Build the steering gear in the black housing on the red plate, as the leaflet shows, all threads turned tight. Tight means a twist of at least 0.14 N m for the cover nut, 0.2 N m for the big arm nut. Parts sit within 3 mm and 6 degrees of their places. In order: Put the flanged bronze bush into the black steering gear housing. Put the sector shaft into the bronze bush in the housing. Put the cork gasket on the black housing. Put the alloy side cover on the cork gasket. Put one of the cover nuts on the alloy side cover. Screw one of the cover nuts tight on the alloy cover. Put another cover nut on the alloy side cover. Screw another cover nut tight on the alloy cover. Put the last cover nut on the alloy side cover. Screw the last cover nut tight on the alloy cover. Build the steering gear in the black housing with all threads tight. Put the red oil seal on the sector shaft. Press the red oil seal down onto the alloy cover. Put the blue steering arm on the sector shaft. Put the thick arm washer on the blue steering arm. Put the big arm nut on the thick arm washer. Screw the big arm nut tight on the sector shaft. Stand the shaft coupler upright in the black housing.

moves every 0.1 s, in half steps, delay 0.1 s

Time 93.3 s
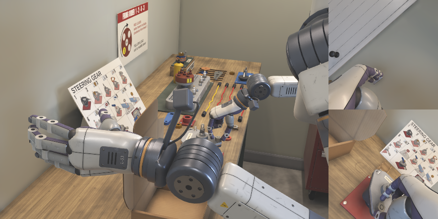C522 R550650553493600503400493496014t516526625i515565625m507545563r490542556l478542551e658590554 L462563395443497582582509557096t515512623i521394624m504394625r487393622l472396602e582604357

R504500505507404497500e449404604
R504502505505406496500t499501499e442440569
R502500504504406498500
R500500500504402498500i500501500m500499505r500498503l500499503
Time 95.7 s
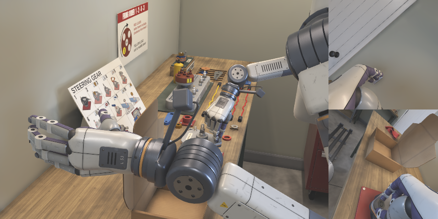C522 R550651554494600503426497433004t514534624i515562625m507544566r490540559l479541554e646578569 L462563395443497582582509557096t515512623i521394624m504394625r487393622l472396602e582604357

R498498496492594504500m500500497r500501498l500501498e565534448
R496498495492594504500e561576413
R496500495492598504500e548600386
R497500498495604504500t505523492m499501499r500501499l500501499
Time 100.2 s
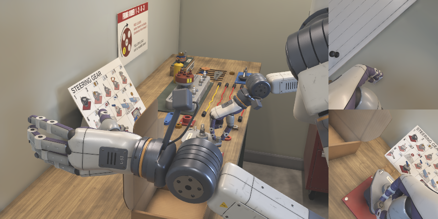C522 R550651554493600502400493505005t515532624i516560625m506545563r490542557l478541551e659590554 L462563395443497582582509557096t515512623i521394624m504394625r487393622l472396602e582604357

R500500500499514502500
R500500500499514502500
R500500500499512502500
R500500500500512500500
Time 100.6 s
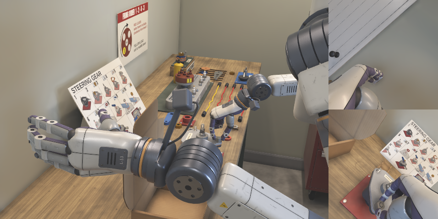C522 R550651554492600502402492515005t514532624i516559625m506545563r490543556l478542551e660594550 L462563395443497582582509557096t515512623i521394624m504394625r487393622l472396602e582604357

R500500500500510500500
R500500500500510500500
hold
hold
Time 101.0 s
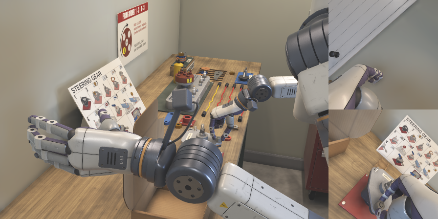C522 R550651554493600503403492522005t514532624i516559625m506545563r490543556l478542551e660596547 L462563395443497582582509557096t515512623i521394624m504394625r487393622l472396602e582604357

hold
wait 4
R502500501499506502500
R502500501499512502500
R502500501500514500500
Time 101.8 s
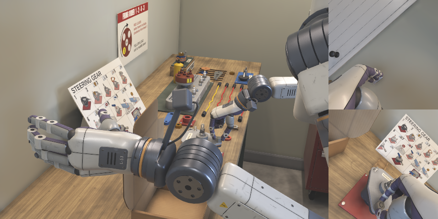C522 R550651554492600502404492525005t514532624i516560625m506545563r490543556l478542551e660597545 L462563395443497582582509557096t515512623i521394624m504394625r487393622l472396602e582604357

R500500500498512499500
hold
Rt506529488
hold
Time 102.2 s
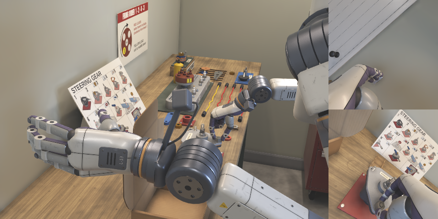C522 R550651554493600502405493531005t514532624i516560625m506545563r490543556l478542551e659599543 L462563395443497582582509557096t515512623i521394624m504394625r487393622l472396602e582604357

hold
hold
R501500498500508500500
R501500498499516502500
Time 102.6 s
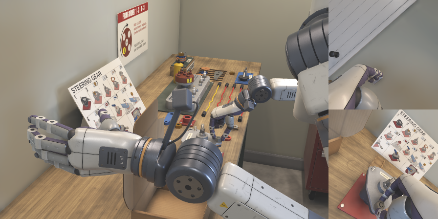C522 R550651554493600502405493532005t515532624i516560625m506545563r490543556l478542551e659599542 L462563395443497582582509557096t515512623i521394624m504394625r487393622l472396602e582604357

R500500500499520502500
R500500500499518502500
R501500498500518500500
R500500500500518500500
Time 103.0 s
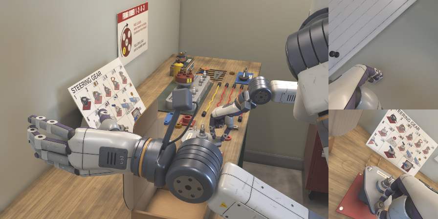C522 R550651554492600502410492543005t515532624i516560625m506545563r490543556l478542551e659604536 L462563395443497582582509557096t515512623i521394624m504394625r487393622l472396602e582604357

R500500500500516500500
R500500500499514502500
R500500500499512502500
R500500500500512500500
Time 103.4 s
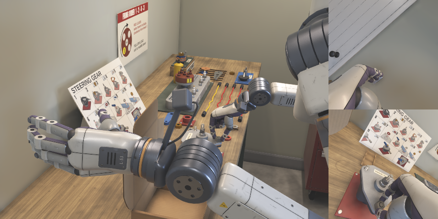C522 R550651554492600502416492553005t514532624i516560625m506545563r490543556l478542551e657607531 L462563395443497582582509557096t515512623i521394624m504394625r487393622l472396602e582604357

R500500500500510500500
R500500500500508500500
R500500500500506500500
hold
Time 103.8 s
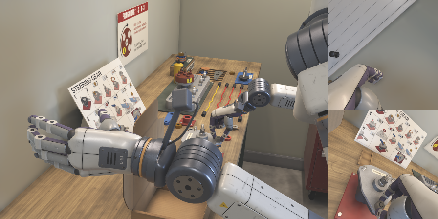C522 R550651554493600503419493558005t514532624i516560625m506545563r490543556l478542551e656608528 L462563395443497582582509557096t515512623i521394624m504394625r487393622l472396602e582604357

hold
R500500500499508502500
R500500500497516500500
R500500500497520500500
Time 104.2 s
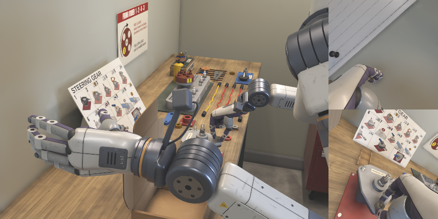C522 R550651554492600502422493562005t514532624i516560625m506545563r490543556l478542551e655610525 L462563395443497582582509557096t515512623i521394624m504394625r487393622l472396602e582604357

R500500500500518500500
R500500500500518500500t508530487i506472486
R500500500499518502500
R500500500499516502500
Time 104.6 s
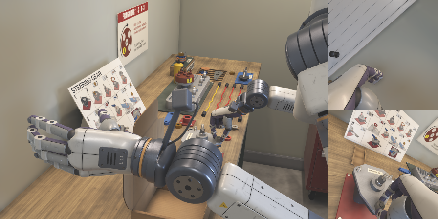C522 R550651554493600502430493571005t513532624i516560625m506545563r490543556l478542551e653613520 L462563395443497582582509557096t515512623i521394624m504394625r487393622l472396602e582604357

R500500500500514500500
R500500500500512500500
R500500500500512500500
R500500500498512499500
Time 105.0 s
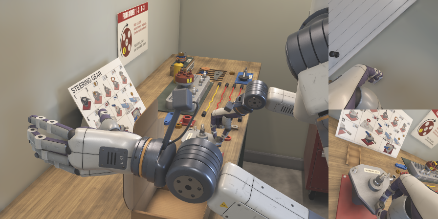C522 R550651554492600502437493578005t513532624i516560625m506545563r490543556l478542551e651614516 L462563395443497582582509557096t515512623i521394624m504394625r487393622l472396602e582604357

R500500500498510499500
hold
hold
R500500500499510502500
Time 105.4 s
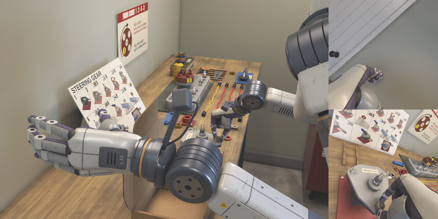C522 R550651554493600502441494581005t513532624i516560625m506545563r490543556l478542551e649615514 L462563395443497582582509557096t515512623i521394624m504394625r487393622l472396602e582604357

R500500500499520502500
R500500500499524502500
R500500500500522500500
R500500500500520500500t511530487i506473487e483506483
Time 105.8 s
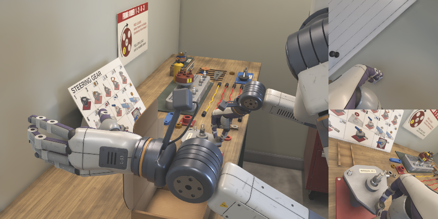C522 R550651554492600502451494587005t512532624i516559625m506545563r490543556l478542551e645617509 L462563395443497582582509557096t515512623i521394624m504394625r487393622l472396602e582604357

R502500501498518499500
R502500501497516500500e489502502
R500500500499516502500e491502506
R500500500500516500500
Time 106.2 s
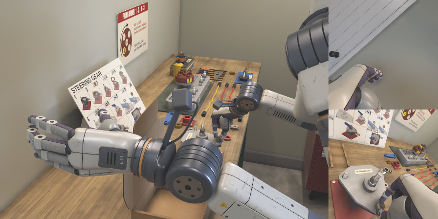C522 R550651554493600502462495592005t512532624i516559625m506545563r490543556l478542551e643618509 L462563395443497582582509557096t515512623i521394624m504394625r487393622l472396602e582604357

R503500500500514500500
R503500500500514500500t513531487e491504496
R503500500498512499500e493502507
R502500501497512500500e493500513
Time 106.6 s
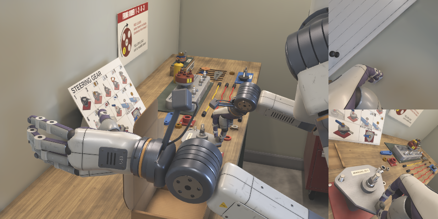C522 R550651554493600503471495596005t511532624i516560625m506545563r490543556l478542551e641618508 L461563395443497582582509557096t515512623i521394624m504394625r487393622l472396602e582604357

R502500501499510502500e496498512
R501500498500506500500
Rt514531486
hold
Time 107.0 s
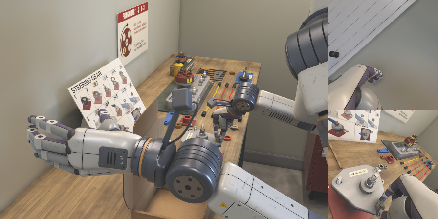C522 R550651554493600502475496597005t511532624i516560625m506545563r490543556l478542551e641618510 L462563395443497582582509557096t515512623i521394624m504394625r487393622l472396602e582604357

hold
R502500501500494500500t512524491i504479492
R502500501500486500500t504508498i501493498
R500500500503478500500t500499500i500501500
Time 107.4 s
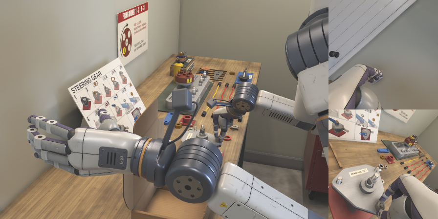C522 R550651554493600502472496596005t512532624i517560626m506545563r490543556l478542551e642617511 L462563395443497582582509557096t515512623i521394624m504394625r487393622l472396602e582604357

R500500500503476500500t499497500i499503500
R500500500502478501500t499495500i499504500
R500500500500484500500t502494500i499507499m500499505r500500503l500499504
R500500500500492500500m500499504r500499504l500499503
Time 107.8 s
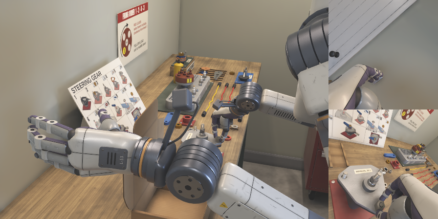C522 R550651554492600502458495590011t512528624i516564626m506544563r490543556l478542551e647616516 L462563395443497582582509557096t515512623i521394624m504394625r487393622l472396602e582604357

R500496500500496500500t503498501i500503500m500499508r500498507l501498506
R500480500t502500500m500500506r500499504l500500503
R499460502502498501500t501500500i500501500m500500503r499501503l500500503
R497438508508494506500m500500502r500500502l500500502e504494522
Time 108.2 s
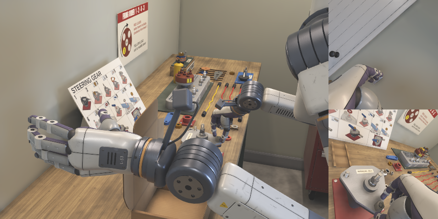C522 R550648554492600502455495589016t515525624i516569626m506543571r490541563l478540556e647615517 L462563395443497582582509557096t515512623i521394624m504394625r487393622l472396602e582604357

R497426515516488509500m500500502r500500502
R494430528522482511500
R492446541525476513500m500500502r500499501l501500501
R490464555528474513500r500499501
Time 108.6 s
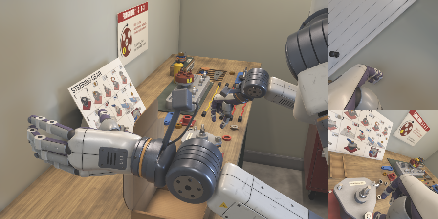C522 R549634558485598513448481583017t515525624i515570625m506543573r490541564l478540558e651612524 L462563395443497582582509557096t515512623i521394624m504394625r487393622l472396602e582604357

R487480562529474514500
R485496565529474514500r500500501l500499501
R484506570529472511500r500500501
R482520576526470504500e518460560
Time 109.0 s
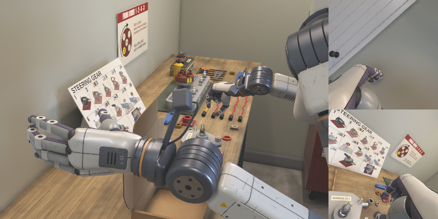C522 R546631571473592528436461566017t515525624i515570625m506543574r490540566l479539559e658605533 L462563395443497582582509557096t515512623i521394624m504394625r487393622l472396602e582604357

R479530584522468496500
R477540590516466492500
R475544588509466487500
R477544580500466480500
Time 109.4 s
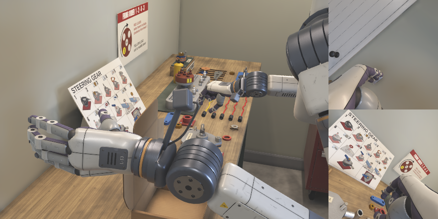C522 R541637588468588534422455543017t515525624i515570625m506543574r490540566l478539560e656595550 L462563395443497582582509557096t515512623i521394624m504394625r487393622l472396602e582604357

R481542568492470474500
R486538557487476473500
R489536549484480474500e439426574
R491534543484480478500e439438557
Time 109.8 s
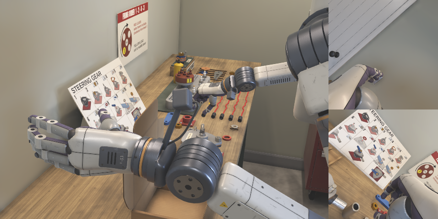C522 R537646601478595524408472528017t515525624i515570625m506543574r490540566l478539560e645578570 L462563395443497582582509557096t515512623i521394624m504394625r487393622l472396602e582604357

R491532533484482481500
R494532533486484482500
R491536533486484482500e437492516
R488546533482482480500e428526497
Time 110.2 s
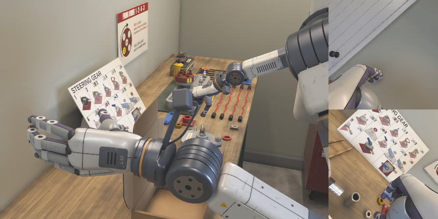C522 R536653609489599512403487519017t515525624i515570625m506543574r490540566l478539560e632571576 L462563395443497582582509557096t515512623i521394624m504394625r487393622l472396602e582604357

R487554525481482482500e422544485
R490554517487486488500e428542480
R495548511492492494500
R499528504
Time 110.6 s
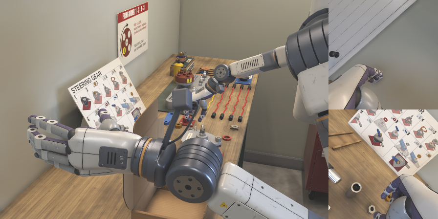C522 R534663614499600501400499509017t515525624i515570625m506543574r490540566l478539560e618579573 L462563395443497582582509557096t515512623i521394624m504394625r487393622l472396602e582604357

hold
R502500501501500498500
hold
hold
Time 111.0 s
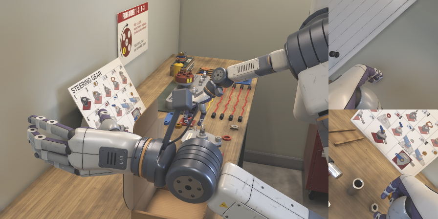C522 R534666614500600500400500509017t515525624i515570625m506543574r490540566l478539560e617580572 L462563395443497582582509557096t515512623i521394624m504394625r487393622l472396602e582604357

R500518500
R500534500
R500540500
R500532500
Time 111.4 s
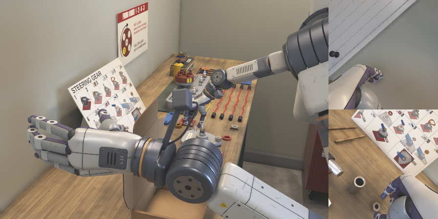C522 R534670614500600500400500508017t515525624i515570625m506543574r490540566l478539560e613583570 L462563395443497582582509557096t515512623i521394624m504394625r487393622l472396602e582604357

R500520500
R500508500
hold
Rt501504500i500496500
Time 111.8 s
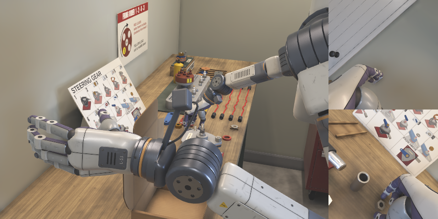C522 R534673614500600500400500509017t515525624i515570625m506543574r490540566l478539560e612585568 L462563395443497582582509557096t515512623i521394624m504394625r487393622l472396602e582604357

hold
Rt500504500
Rt500503500i500496500
Rt500503500
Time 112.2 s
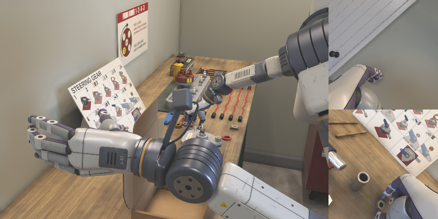C522 R534673614500600500400500508011t515529624i516566625m507543574r490540566l478539560e612585568 L462563395443497582582509557096t515512623i521394624m504394625r487393622l472396602e582604357

Rt500503500i500496500
Rt500503500i500496500
Rt500503500i500496500
Rt500503499i500496499r500500499
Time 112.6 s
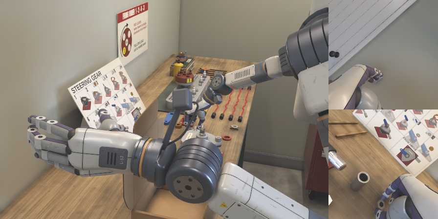C522 R534673614500600500400500508007t515531624i515563626m507543574r490540566l478539560e612585569 L462563395443497582582509557096t515512623i521394624m504394625r487393622l472396602e582604357

Rt500509497i501492497m500500498r500500497l501501498
Rt501514495i502487495m500500497
Rt501513496i502488496m500500497r500500497l501501497
Rt501513496i502487496m500500497r500500497
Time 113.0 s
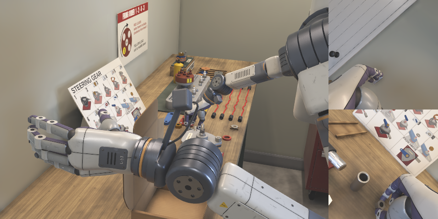C522 R534673614500600500400500508005t515533624i515561625m507543571r490540563l479540557e612585568 L462563395443497582582509557096t515512623i521394624m504394625r487393622l472396602e582604357

Rm500500497r500500497l500500498
Rm500500497r500500497l500500498
Rm500500497r500500497l500500498
R500490500
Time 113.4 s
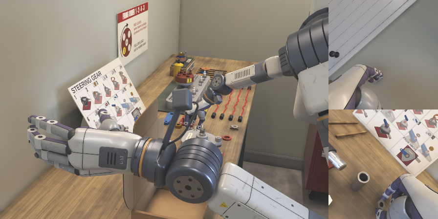C522 R534673614500600500400500508005t515532624i515561625m507543568r490540560l479540555e612585568 L462563395443497582582509557096t515512623i521394624m504394625r487393622l472396602e582604357

R500470500m500500497r500501497l500501498
R500452497502492501500
R501444491502480501500t502513496m500500497l500501498
R500448483500470500500
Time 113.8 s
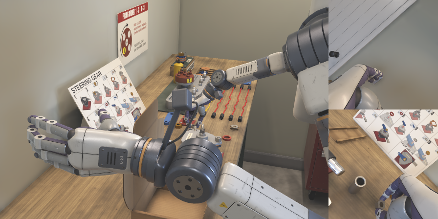C522 R534665613500600501400500502005t515532624i515561625m507543565r490541557l478541552e617581572 L462563395443497582582509557096t515512623i521394624m504394625r487393622l472396602e582604357

R497454480498464499500m500501498r499501499l500501498
R496458475497460500500
R497462473499460502500e499482512
R498466469500460500500
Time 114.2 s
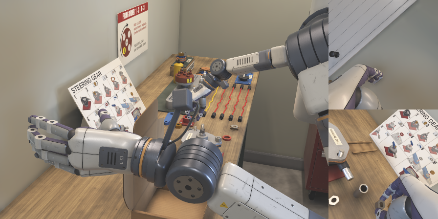C522 R534657608500600500403500476006t515532624i515561625m507544563r490542556l478542551e618577574 L462563395443497582582509557096t515512623i521394624m504394625r487393622l472396602e582604357

R497468466500460500500
R497470463498460499500
R498472462498460499500
R497474460500460500500
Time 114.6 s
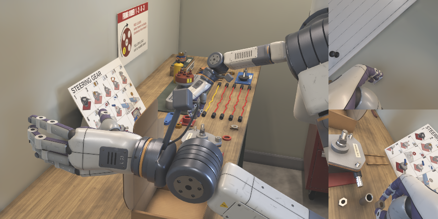C522 R533650601500600500414500449006t515532624i515561625m507544563r490542556l478542551e617575575 L462563395443497582582509557096t515512623i521394624m504394625r487393622l472396602e582604357

R498478459500460500500
R498478459500460500500
R496480458498460499500
R496482458498460499500
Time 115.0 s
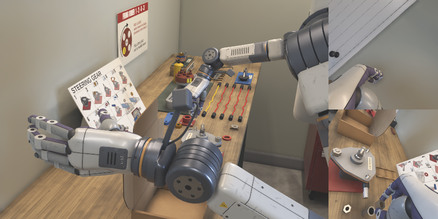C522 R533646592500600501432500427006t515532624i515561625m507544563r490542556l478542551e615574575 L462563395443497582582509557096t515512623i521394624m504394625r487393622l472396602e582604357

R496484455500460500500
R496486455500460500500
R498488454498462499500e480494500
R498492452498464499500e480494500
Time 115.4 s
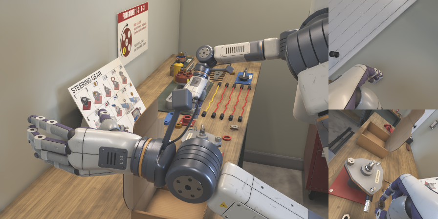C522 R532643583500600500455500411006t515532624i515561625m507544563r490542556l478542551e611573575 L462563395443497582582509557096t515512623i521394624m504394625r487393622l472396602e582604357

R495496449500468500500
R496506455500476500500
R498516472
R501520486
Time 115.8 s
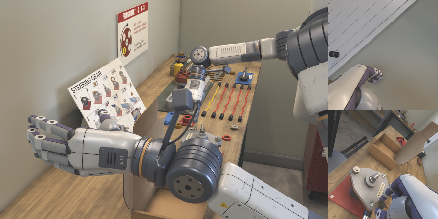C522 R532644574500600501471500404006t515532624i515561625m507544563r490542556l478542551e609574574 L462563395443497582582509557096t515512623i521394624m504394625r487393622l472396602e582604357

hold
hold
R499500502500500500500
hold
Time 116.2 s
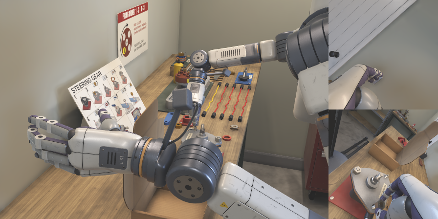C522 R532645574500600500470500404006t515532624i515561625m507544563r490542556l478542551e609575574 L462563395443497582582509557096t515512623i521394624m504394625r487393622l472396602e582604357

hold
R500508500t501515495i502485495m500501500r500501499
R501516498t501517494i503484494
R501522498i503483494
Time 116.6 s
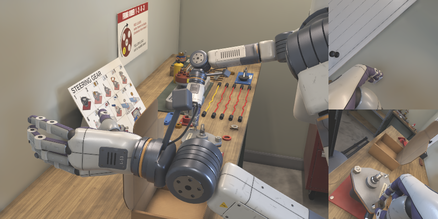C522 R532647574500600500471500404006t515533624i515561625m507545563r490543556l478542551e608575574 L462563395443497582582509557096t515512623i521394624m504394625r487393622l472396602e582604357

R502522501500504500500
R500514500500522500500t502517495
R500506500500546500500
R502502501500576500500
